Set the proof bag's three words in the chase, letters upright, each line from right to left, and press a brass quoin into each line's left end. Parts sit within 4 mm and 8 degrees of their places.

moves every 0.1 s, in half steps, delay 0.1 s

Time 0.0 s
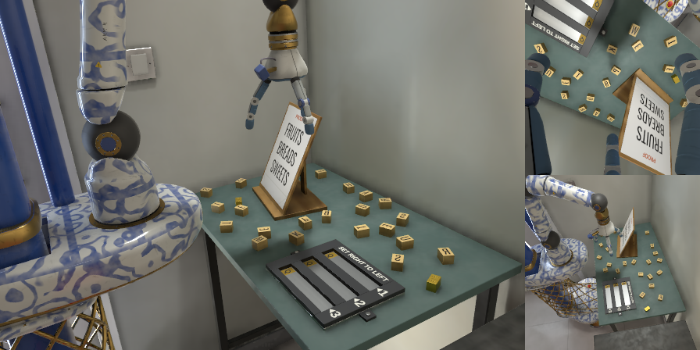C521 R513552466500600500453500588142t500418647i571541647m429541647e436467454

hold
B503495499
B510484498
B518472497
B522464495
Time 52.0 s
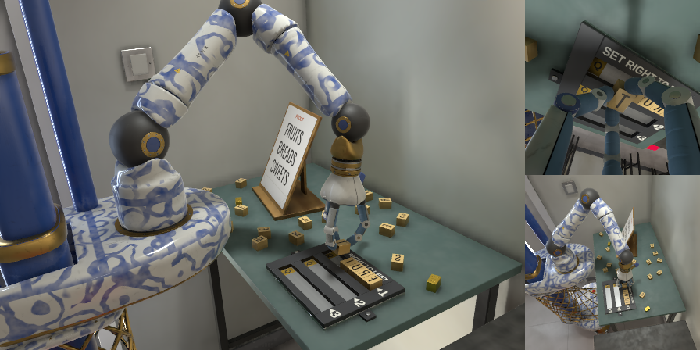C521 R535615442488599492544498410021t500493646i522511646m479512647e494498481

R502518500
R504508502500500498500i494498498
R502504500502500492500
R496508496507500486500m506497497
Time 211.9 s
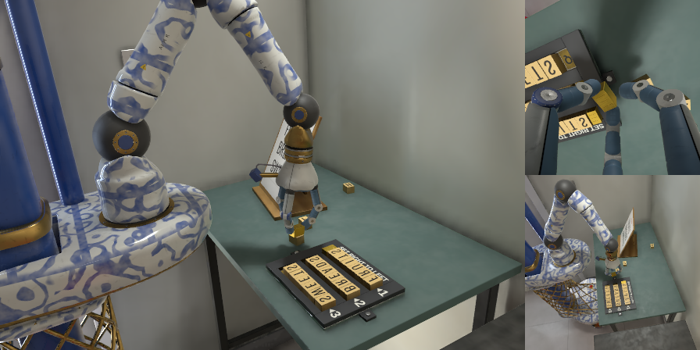C521 R515609451488599495546510588027t500476647i515509644m480512647e476482469

R522510459496516500500
R511506478498508500500
R504502494
R502500500498500498500
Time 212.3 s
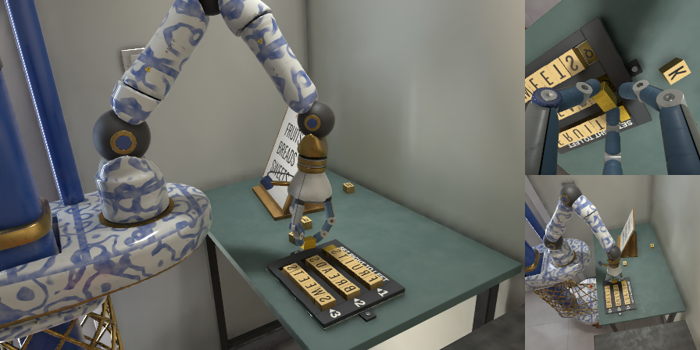C521 R518611445487599495553511584027t500476647i515509644m480512647e480485467

hold
hold
R500520500498500500500
R500540500
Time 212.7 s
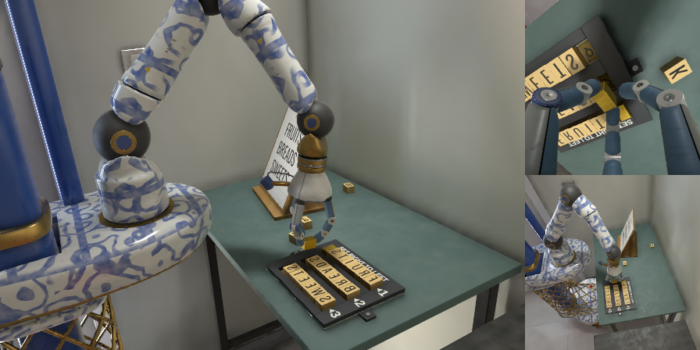C521 R518612445488599494553512584027t500476647i515509644m480512647e480486468

R502538498
R502524496
R502512498500500498500
R504506500502500496500
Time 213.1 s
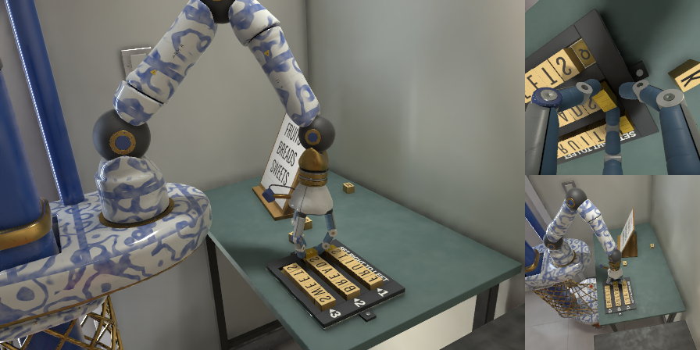C521 R519618445488599493553512584027t500476647i515509644m480512647e484489468

R498504500505500488500
R494504498509500482500
R492502500509500484500
R494502502507500488500
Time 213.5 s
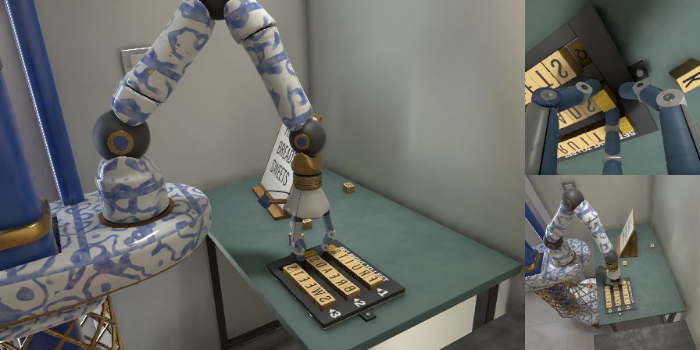C521 R518619445498600498554503584028t500476647i515509644m479512647e483486462

R496504502
R498504500
hold
hold
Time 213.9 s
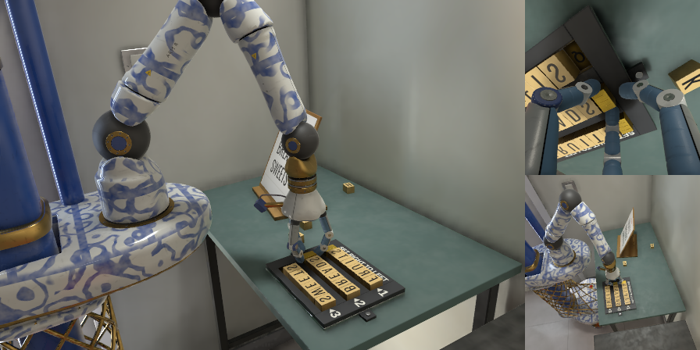C521 R518620445500600499554500584028t500476647i515509644m479512647e482486460

hold
Rt500503499m502497499
Rt500501500m501500500
Rt500499500i501501500m499500500
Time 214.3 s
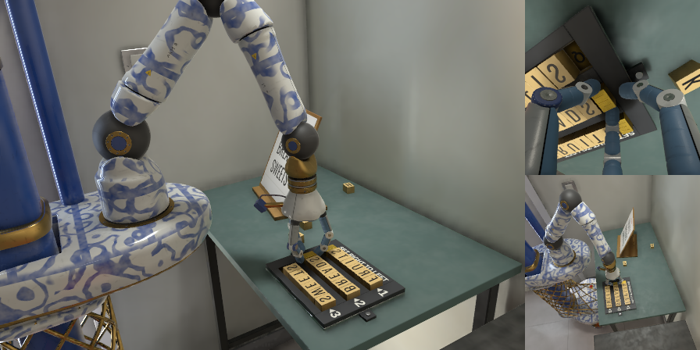C521 R518620445500600499554500584028t500475647i515509644m479512647e482486460

Rt500498500i502501500m499501500
Rt500497499i503502500m498501499
Ri503502500m497501499
Rt500498500
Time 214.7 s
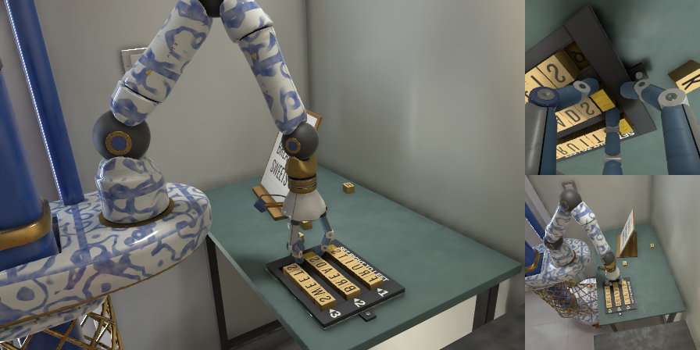C521 R518620445500600499554500584034t500472646i517510644m477514647e482486460

Ri505502501
R500496500t500500501i505502501
R500488500t500501500i505502502
R500482500m501500500
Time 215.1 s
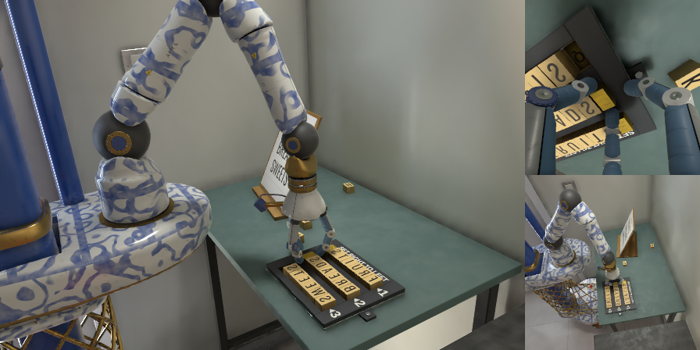C521 R518619445500600499554500584039t500472647i522513645m475514646e481485460

R500480500i502501501
R500486500
hold
R500498500
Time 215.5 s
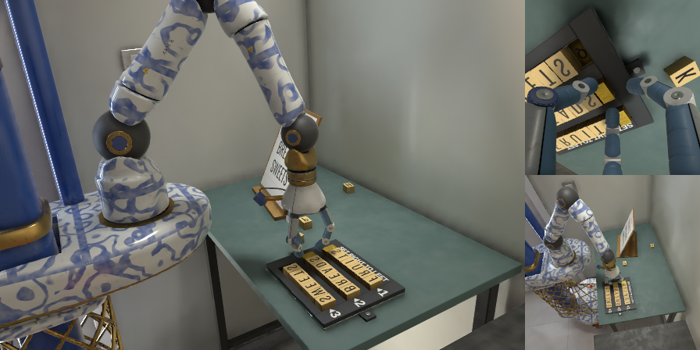C521 R518616445500600499554500584039t500472647i524513646m476514646e479484461

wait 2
R500500498t500505500i496498500m504498500
hold
R502500496t500505500i496498500m504498500
R502500496t500505500i496498500m504497500
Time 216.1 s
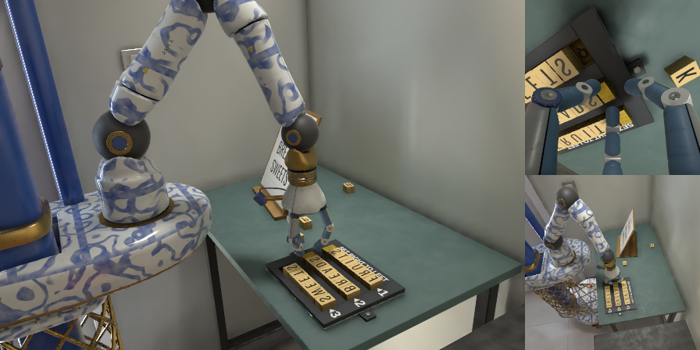C521 R518616445500600499554500584031t500477647i521512646m479512646e479484461

R502502496t500505500i496498500m504497500
R500502496502500500500t500505500i496498500m504497500
R500500496t500505500i496498500m504498500
R502498496t500505500i496498500m504498500
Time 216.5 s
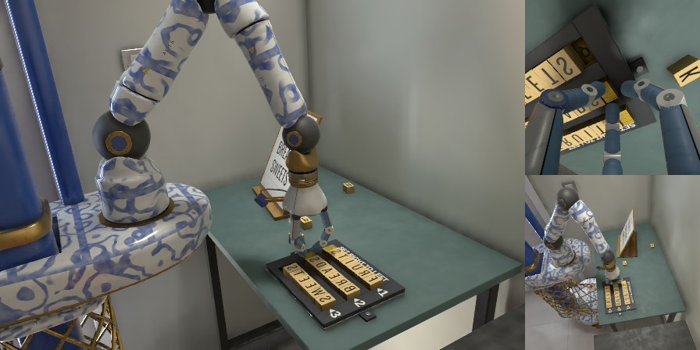C521 R518617444500600500554500584020t500483647i516509646m484509647e480484459

R502500498t500505500i496498500m504498500
R502502498t500505500i496498500m504498500
R502500496t500505500i496497500m504498500
Rt500505500i496497500m504497500
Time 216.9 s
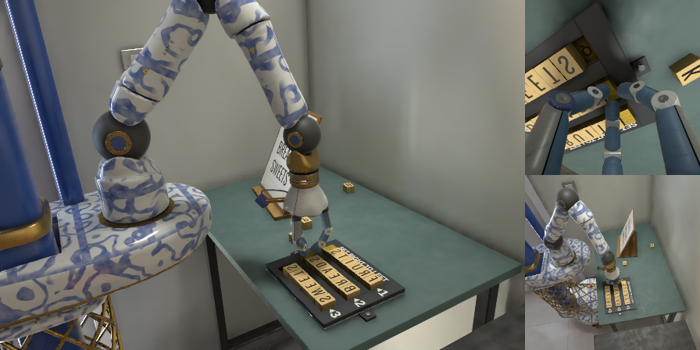C521 R519617443500600500554500584011t500489647i512507647m488507647e480484459

R502500496t500505500i496497500m504497500
Rt500505500i495498500m505497500
R500502498i495498500m505498500
R500502498i495497500m505497500
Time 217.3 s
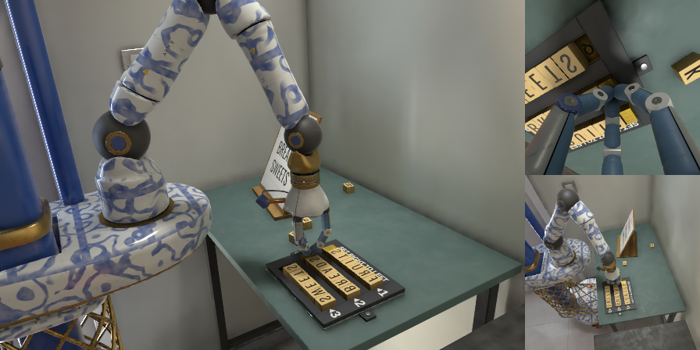C521 R519617443500600500554500584001t500494647i508505647m492505648e481484459

R500504500t500505498i495497497m505497497
R500506500t500506497i494496496m506496496
R500510500t500507497i494496496m507496496
R500512500t500509496i491494495m509494495
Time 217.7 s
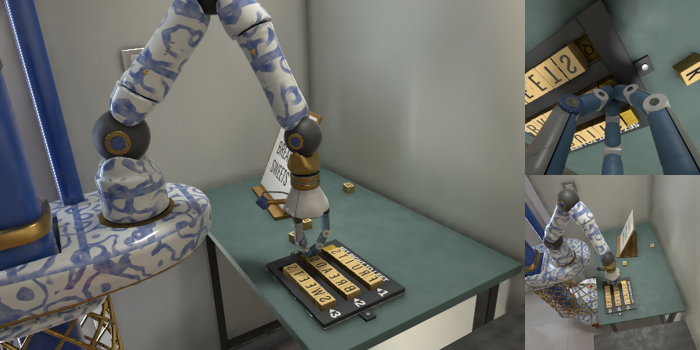C521 R519617442500600500554500584000t500494647i507505647m493504647e481485459

R500516500
R500520500
R500522500
R500526502m509494495
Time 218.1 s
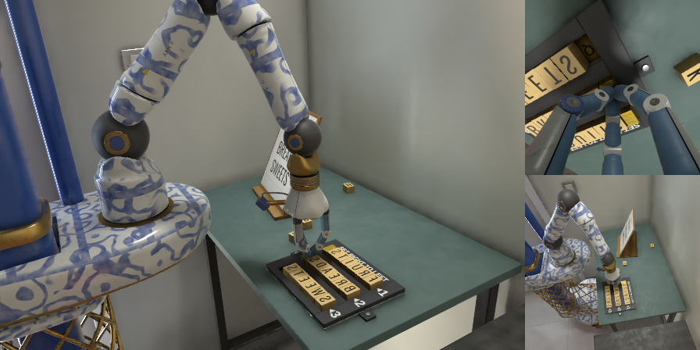C521 R519618442501600500554499584000t500495647i507505647m493505647e482485458

hold
R500524502
R500516500
R500506500
R500504500
hold
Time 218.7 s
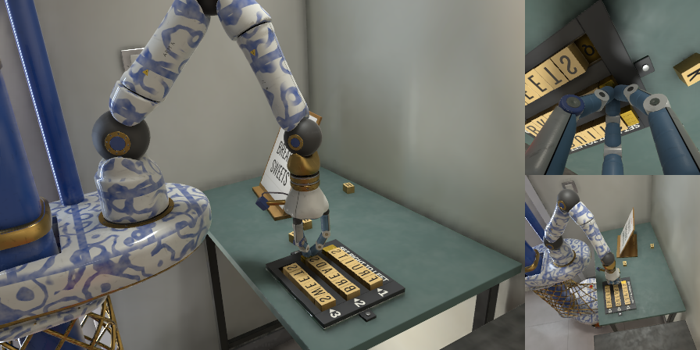C521 R519618442500600500554500584000t500495647i507505647m493505647e481485458

hold
R500498502t500505497i493495496m506496496
R500492504t500493499i503501498m496501498
R498492504t500482499i515508499m485508499
Rt500478500i518510500m482510500
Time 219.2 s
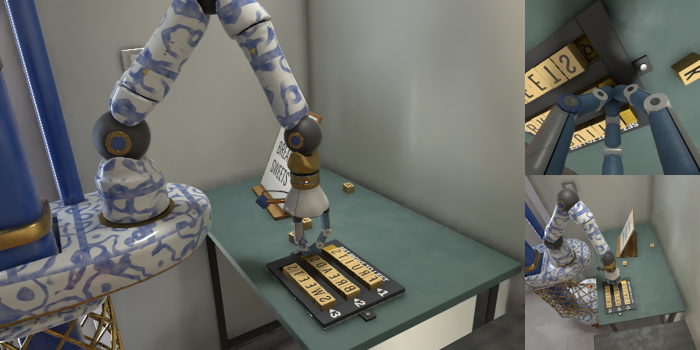C521 R519617443500600500554500584007t500488647i510506646m490506646e480484459

R498498502t500482500
R498500504
R498500504
R498500504
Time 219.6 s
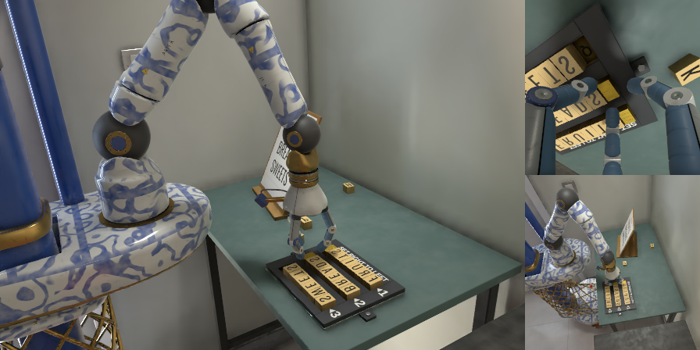C521 R519616444500600500554500584041t500471647i524514647m475514647e480484459

hold
R498500504
hold
R498500504
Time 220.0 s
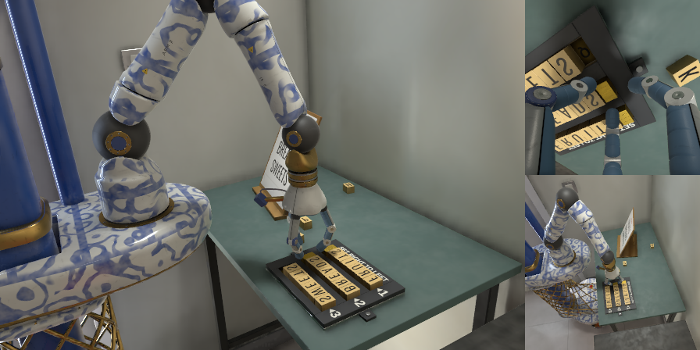C521 R518616444500600500554500584042t500470647i525515647m475515647e480484459

hold
R498502504
R500508502
R500514500
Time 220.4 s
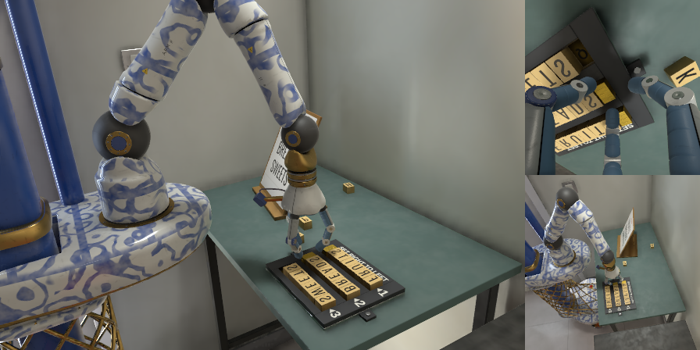C521 R518617445500600500554500584042t500470647i525515647m475515647e480484460

R500516500
R500516500
R500510500
hold
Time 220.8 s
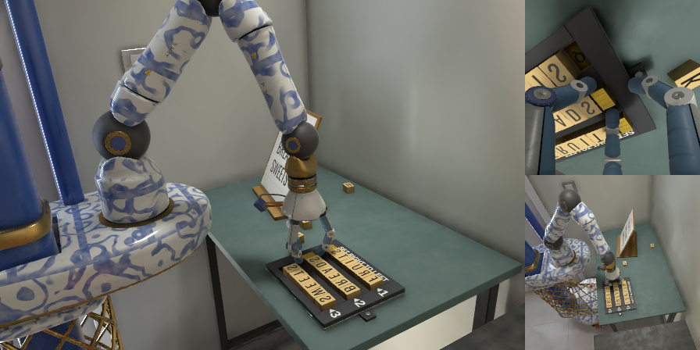C521 R518620445500600500554500584042t500470647i525515647m475515647e482486459

hold
Rt500503500i497498500m503498500
Rt500505500i495497500m505497500
hold
Rt500505500i495497500m505497500
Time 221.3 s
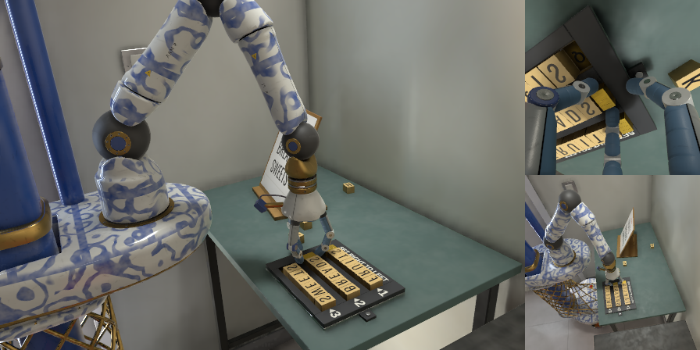C521 R518620445500600500554500584035t500474647i521513647m478513647e482486459

Rt500501500i497498499m503498499
Rt500504498i494496497m507496497
Rt500506497i493496496m509495496
R500498500m508495496
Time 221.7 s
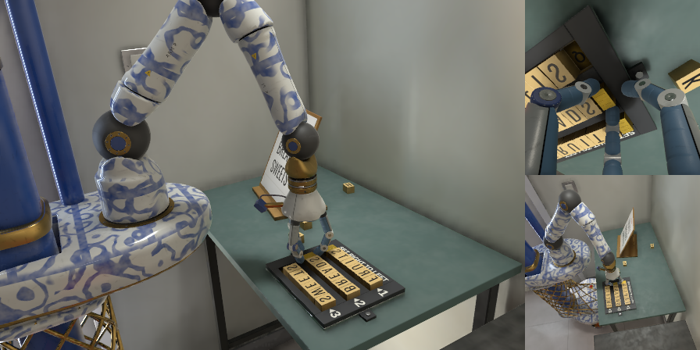C521 R518620445500600500554500584029t500475647i517510645m480512647e482486459

Rt500507498i496497498m509494496
hold
hold
Ri499500500
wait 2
Rt500503499m504497498
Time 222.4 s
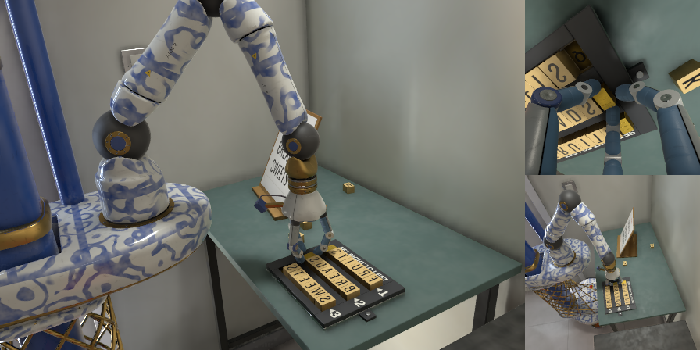C521 R518620445500600500554500584025t500475647i511507643m480513647e482486459

Rt500501500m501500500
Rt500499500i501500500m499501500
Rt500498500i502501500m499501500
R500498500t500498499i503501500m498501499
Rt500497499i504502500m497501499
Rt500496500i509505502m496502500
Rt500498501i510506503
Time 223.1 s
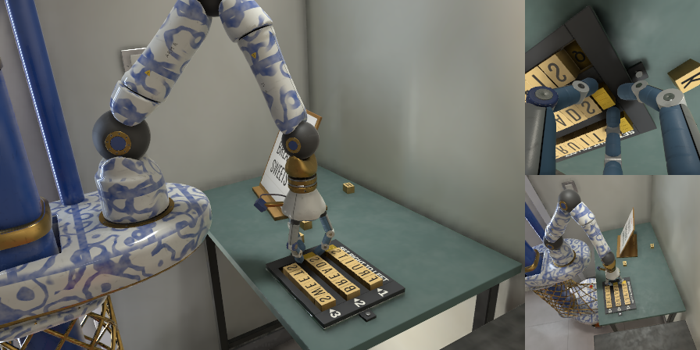C521 R518620445500600500554500584033t500471646i516509643m477514646e482485459

Ri509505503m498500501
Rm499500500
R500496500i503502501
R500492500e494498510
